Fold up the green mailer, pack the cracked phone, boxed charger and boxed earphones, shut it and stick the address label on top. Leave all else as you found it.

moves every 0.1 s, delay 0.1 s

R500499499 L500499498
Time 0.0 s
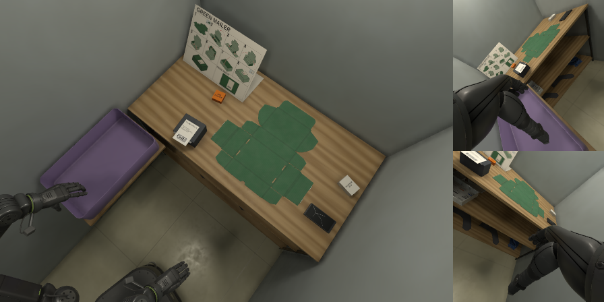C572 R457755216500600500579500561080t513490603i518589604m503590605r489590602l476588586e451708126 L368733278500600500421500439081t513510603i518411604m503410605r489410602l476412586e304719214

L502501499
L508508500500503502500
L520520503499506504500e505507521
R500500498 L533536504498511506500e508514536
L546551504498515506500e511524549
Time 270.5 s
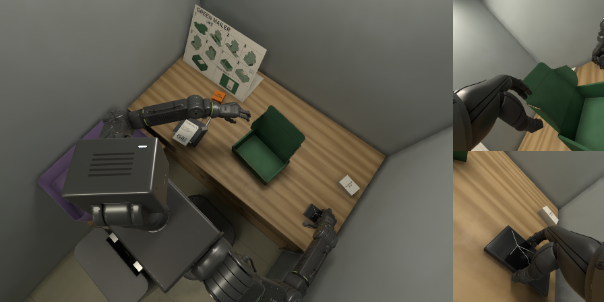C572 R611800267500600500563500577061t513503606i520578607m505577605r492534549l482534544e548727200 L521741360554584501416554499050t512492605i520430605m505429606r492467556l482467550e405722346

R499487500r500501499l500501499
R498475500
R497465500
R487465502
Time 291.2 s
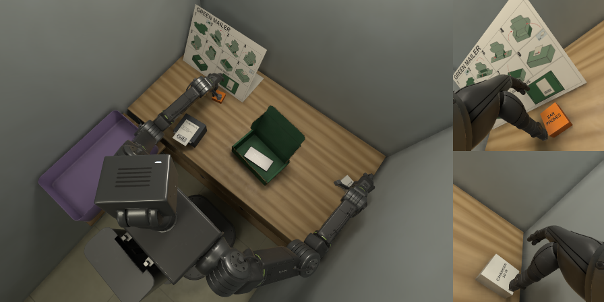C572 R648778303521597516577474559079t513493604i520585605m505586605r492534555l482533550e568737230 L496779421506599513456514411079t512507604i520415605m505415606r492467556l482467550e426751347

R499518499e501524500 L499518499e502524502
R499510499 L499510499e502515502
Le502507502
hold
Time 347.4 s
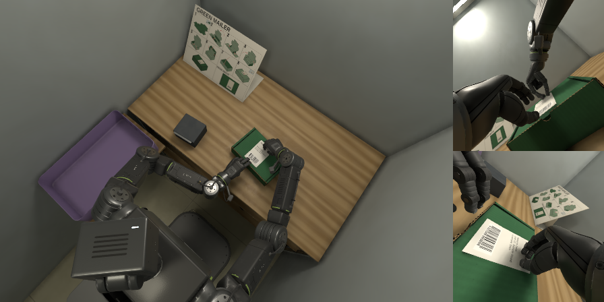C572 R553781342493599513455485588009t512527605i520549605m505548605r492534556l482533550e545739246 L527774323553569548449572453026t513480604i520442605m505442605r492466555l482467550e422754322

R485498485t500498501 L478467516m500490500
R487503487t501503500 L474467523
R492508492t501504500 L472468529
R495510496t501504499 L473470530500500500500e469471519
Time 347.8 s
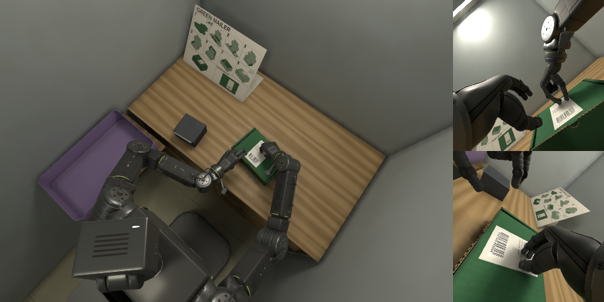C572 R548781337493599514455485588008t512528605i520549605m505548605r492534556l482533550e545744241 L519763330553569548449572453045t513489605i520432605m505432605r492466555l482467550e413748327

L477476525
Rt502502500 L483482519
R499502499 L490490512
R497497498t504501500
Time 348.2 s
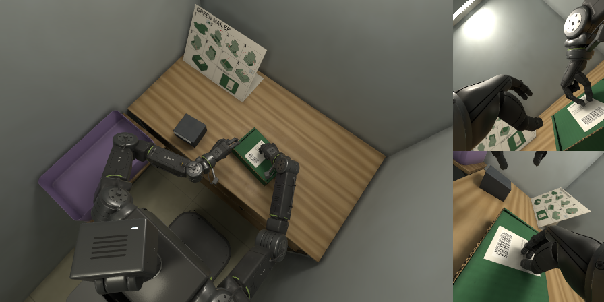C572 R548782337493599514455485588006t510530604i520549605m505548605r492534556l482533550e545744240 L513756338554569548449572453045t513490605i520432605m505432605r492466555l482467550e405740331

R492496494
R487495488t504500500
R486498486t500499500 L499498498
R488502487
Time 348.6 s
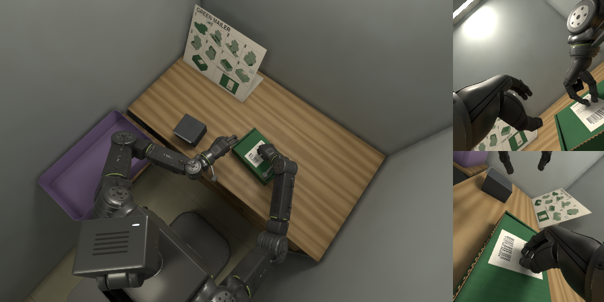C572 R545781334493599514455485588005t514531604i520549605m505548605r492534556l482533550e546747236 L512756339553569548449572453045t513490605i520432605m505432605r492466555l482467550e404740331

R492507492t498499500
R496510495
R498507498
L500500499
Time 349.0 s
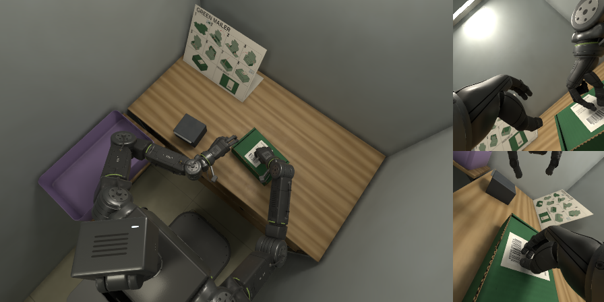C572 R543782332493599514455484588004t512531604i520549605m505548605r492534556l482533550e545748234 L512755338553569548449572453045t513490605i520432605m505432605r492466555l482467550e405740331

R499500499
R498495499t501498502
R492493494t502497502
R487494488
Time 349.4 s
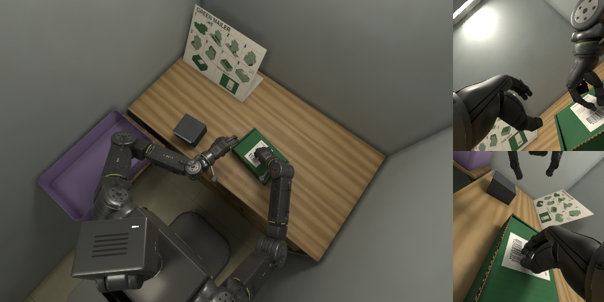C572 R542781332493599514455485588006t512530605i520549605m505548605r492534556l482533550e546749234 L512756339553569548449572453045t513490605i520432605m505432605r492466555l482467550e405740331

R485498485
R488503487t500501499
R493507493
R496509496
